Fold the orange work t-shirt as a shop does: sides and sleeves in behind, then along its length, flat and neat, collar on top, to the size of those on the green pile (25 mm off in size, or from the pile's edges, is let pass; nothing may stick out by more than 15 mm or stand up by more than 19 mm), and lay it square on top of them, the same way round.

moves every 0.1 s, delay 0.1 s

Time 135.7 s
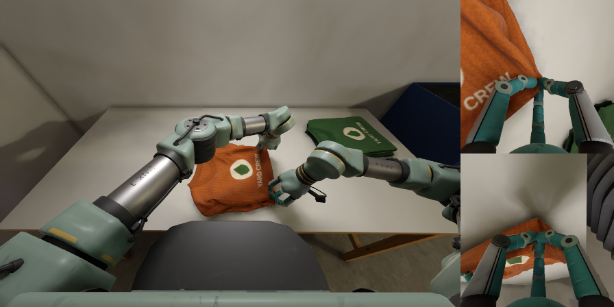C549 R539631314465594506419474447000t500490644i506502642m496507642e624573285 L538631377499591542499458591004t500510644i509496643m491498643e478565317 E500548

R506508499 L505507498
hold
hold
hold
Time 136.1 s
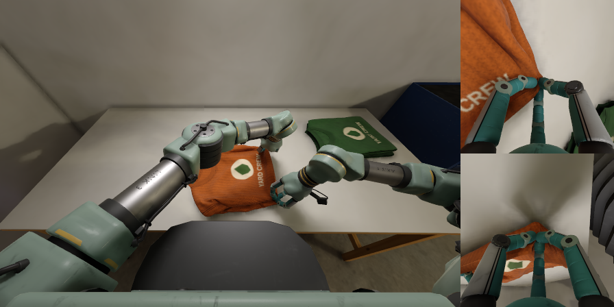C549 R541634314465594506419474447000t500490644i506502642m496507642e625574283 L540634377499591542499458591004t500510644i509496643m491498643e481567315 E500548

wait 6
Rm518485485 L500498499
R500498498t500515491i483491488m516486487 Lt500485491i479511485m520509486
Rt500512494i487493492m512489491 L501498499t500487493i481510488m518508489
R501497497t500510494i489495493m510490492 L500497499t500488494i482509489m517507490
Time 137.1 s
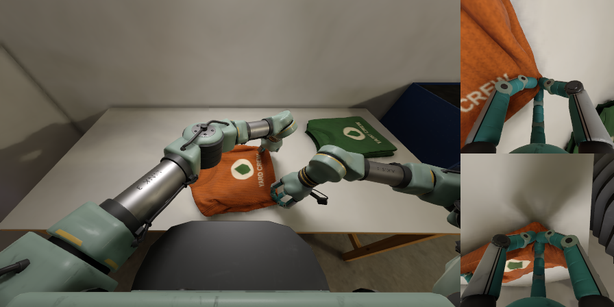C549 R541634314465594506419474447000t500490644i506502642m496507643e626574283 L540634377499591542499458591004t500510644i509496643m491498643e482567315 E500548

Rt500507496i493497496m506493495 L500497499t500492496i487506493m512504494
R501497497t500498500i503503501m496499501 L500497499t500502500i499499499m501498500
Rt500492502i510507504m488503504 L500497499t500508502i507495502m493493503
R501497497t500492502i511508504m487503504 L500497499t500509502i508494502m492492503
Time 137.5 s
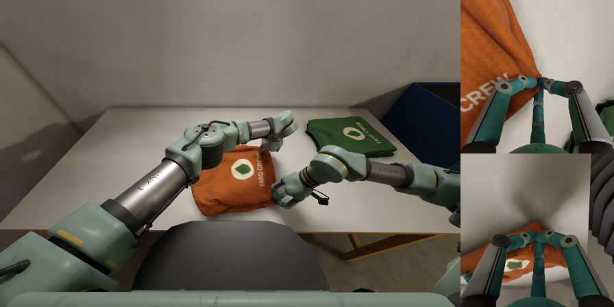C549 R542633314465594506419474447001t500489644i506502642m496507643e626573282 L541633377499591542499458591005t500511644i509496644m491497644e483567315 E500548

Rt500490502i511507503m487505503 L500497499t500510502i511492503m489491503
R501497498t500495501i506503501m494503501 L500497499t500505501i506496501m494496501
R500497498t500494500i506503500m494503500 L500497499t500505500i505497500m495497500
R500497497t500497500 L500497499t500504500i503498500m497499500
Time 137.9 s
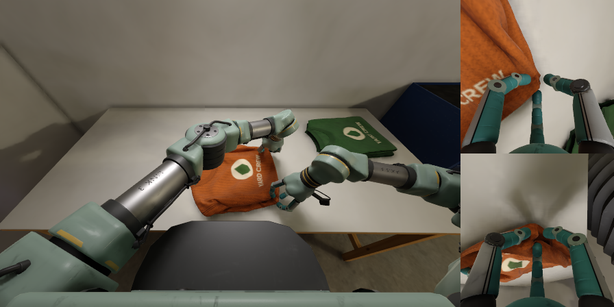C549 R542633313465594506419474447026t500478647i518510646m482511647e626573282 L541633377499591542499458591029t500522647i519489647m481488647e483567314 E500548

R500498497t500495500i505503500m495503500 L500497499t500505500i504498500m496498500
R501498497 L500497499t500504500i504498500m496498500
Rt500495500i505503500m495503500 L500497499t500505500i505497500m495497500
R500496498 L500496499
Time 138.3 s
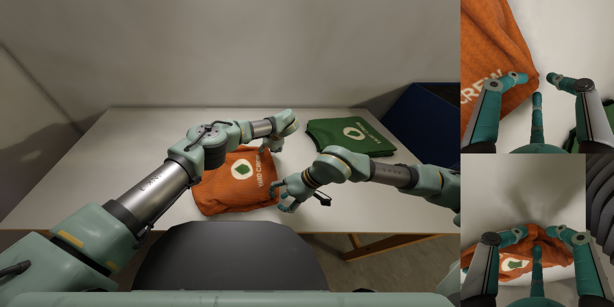C549 R543633313465594507419474447037t500473647i523513646m477513647e627573281 L542633377499591542499458591037t500527647i523487646m477487647e484567314 E500548

R499490498t500497500 L498489499t500503500
R498482498t500497500i502501500m498501500 L497482498t500502500i502499500m498499500
R497477499t500498500 L495476498
R496475499t500498500i501501500m498501500 L495475498t500502500i502499500
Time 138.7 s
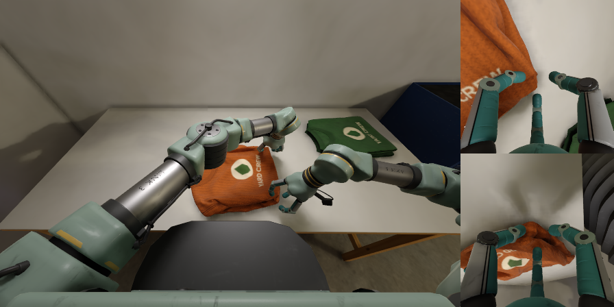C549 R543630312465594507419474447045t500469647i527515646m474515647e627572281 L542630378499591542499458591046t500531646i526485646m473484647e484565314 E500548

R496475499 L495474498t500501500
R495475499t500499500i501501500 L495475498t500501500m499499500
R496474499e497486507 L496474498t500501500
R496476499e498486506 L496475498
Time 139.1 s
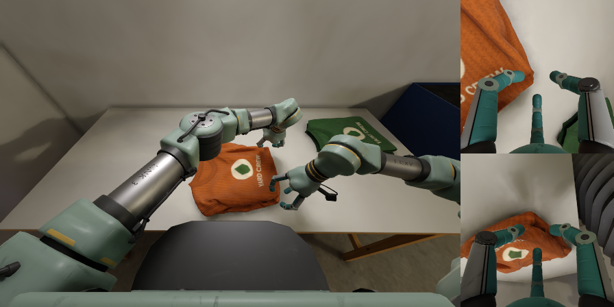C549 R542623312465594507419474447048t500467647i528516646m472516647e627568282 L541623378499591542499458591049t500532647i528484646m472484647e481560316 E500548

R497482499 L497481499
hold
hold
hold
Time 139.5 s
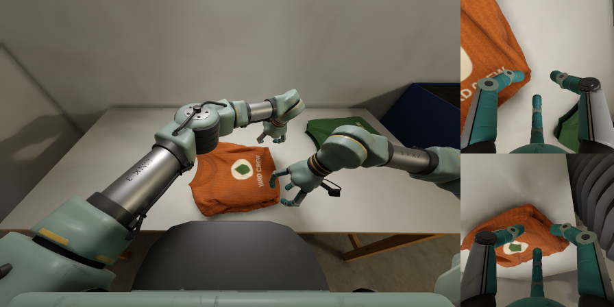C549 R541617312465594507419474447049t500467647i528516646m472516647e627565284 L540617378499591542499458591050t500533647i528483646m472483647e480556317 E500548

hold
R491496500500499499500 L490495499499502500500
R483493501500497498500 L482492499498503500500
R475491502500496497500 L473489500497504500500
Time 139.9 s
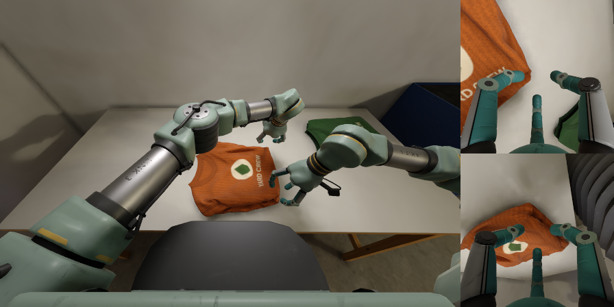C549 R540616313466594506420474447049t500467647i528516646m472516647e626565285 L539616378499591542500458591050t500533647i528483646m472483647e479556317 E500548

R471490503501496496500 L469489500497505500500
R468490503501496496500 L467488500496505500500
R467490503501495496500 L465487500496506500500
R465490503501494495500 L464487500495506500500
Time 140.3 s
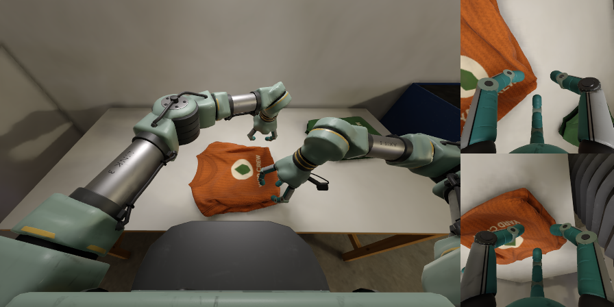C549 R531614314469595505421478443049t500467647i528516646m472516647e619564294 L530613378501592538504462592050t500533647i528483646m472483647e469553321 E500548

R463490503501494495500 L461487500495507500500
R461490503501494495500 L460488500495507500500
R459491504501494495500 L458488500495507500500
R458492503501494495500 L457489500495507501500
